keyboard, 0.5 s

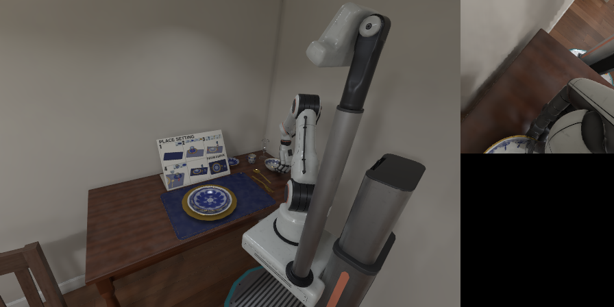R 375 722 1225, -25 86 44, 43 50 -75, 0, tips 21 57 176, 30 75 178, 5 76 178, -18 70 173, -39 73 155. Base. Camera 770, 2 46 89, 100 -4 0

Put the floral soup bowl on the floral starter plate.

> a66 r53 s51 q14
